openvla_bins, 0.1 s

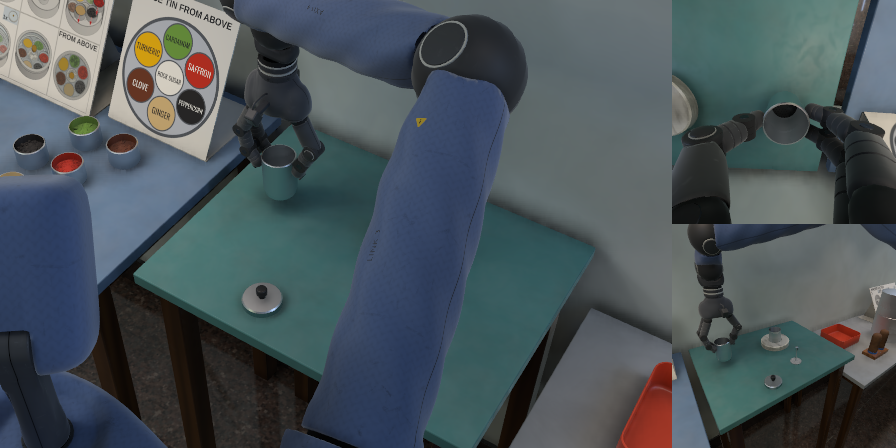R -91 -106 1579, -2 70 72, -85 -39 36, 49, tips 0 -36 177, 15 36 179, -15 36 178. Base. Camera 1150, 1 -70 -71

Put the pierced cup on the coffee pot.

142 128 118 128 128 128 59 128 128 128 128 128 128 128 128 128 128 128 128
